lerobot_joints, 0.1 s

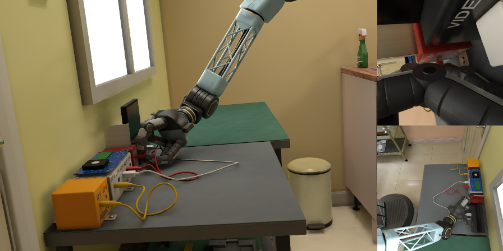R joints 52 88 30 69 -110 -41 -146, 894 -279 845, 78 51 -37, -33 -16 -93, 2, tips 0 -14 164, 30 -54 61, 0 12 172, -30 0 171. Torso joints 683. Camera 1005 783 1126, -22 -96 -20, -97 24 -10
{"j1.pos": 52.3, "j2.pos": 88.4, "j3.pos": 30.4, "j4.pos": 69.4, "j5.pos": -109.7, "j6.pos": -40.7, "j7.pos": -146.2, "grip.pos": 1, "thumb_x.pos": 0.0, "thumb_y.pos": -13.8, "thumb_z.pos": 163.8, "index_x.pos": 30.3, "index_y.pos": -54.1, "index_z.pos": 60.6, "middle_x.pos": 0.0, "middle_y.pos": 11.7, "middle_z.pos": 172.1, "ring_x.pos": -30.3, "ring_y.pos": 0.4, "ring_z.pos": 170.9, "t1.pos": 683.0}

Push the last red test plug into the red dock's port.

{"j1.pos": 52.4, "j2.pos": 89.4, "j3.pos": 31.4, "j4.pos": 68.9, "j5.pos": -108.3, "j6.pos": -40.2, "j7.pos": -147.4, "grip.pos": 0, "thumb_x.pos": 0.0, "thumb_y.pos": -4.7, "thumb_z.pos": 159.3, "index_x.pos": 30.3, "index_y.pos": -53.0, "index_z.pos": 60.4, "middle_x.pos": 0.0, "middle_y.pos": -1.5, "middle_z.pos": 166.3, "ring_x.pos": -30.3, "ring_y.pos": 2.5, "ring_z.pos": 173.0, "t1.pos": 682.7}
